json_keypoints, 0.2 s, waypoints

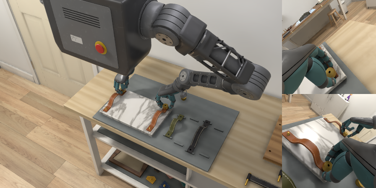R 221 -126 54, 0 0 -100, -18 98 0, 30, tips 15 24 124, 24 69 125, 6 70 126, -10 40 65. L 220 132 55, 1 0 -100, 99 -16 1, 30, tips 15 -24 125, 24 -69 125, 6 -69 125, -10 -40 66. Base. Camera -665 -621 1094, 59 43 -69, 54 -84 -6
{"right": {"points": [221.2, -125.4, 174.3, 226.1, -150.1, 54.3, 216.9, -101.0, 54.2], "thumb": [15.0, 24.3, 124.3], "index": [23.8, 69.0, 125.3], "middle": [5.9, 69.7, 125.6], "ring": [-9.9, 40.4, 65.5]}, "left": {"points": [218.3, 132.6, 174.6, 244.6, 128.2, 55.0, 195.2, 136.3, 54.3], "thumb": [14.8, -24.2, 124.7], "index": [24.1, -69.1, 125.1], "middle": [5.9, -69.4, 125.2], "ring": [-9.8, -40.3, 65.6]}, "base": [0.0, 0.0, 0.000]}

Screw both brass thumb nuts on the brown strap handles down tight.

{"right": {"points": [220.3, -124.7, 174.6, 234.7, -144.6, 54.5, 204.6, -104.5, 54.7], "thumb": [15.2, 24.1, 124.3], "index": [23.7, 68.8, 125.4], "middle": [5.9, 69.8, 125.6], "ring": [-9.9, 40.4, 65.9]}, "left": {"points": [217.5, 133.1, 174.8, 242.7, 140.1, 55.0, 194.7, 125.2, 54.6], "thumb": [14.6, -24.0, 124.7], "index": [24.1, -69.2, 125.1], "middle": [5.8, -69.5, 125.2], "ring": [-9.8, -40.1, 66.1]}, "base": [0.1, 0.1, 0.000]}
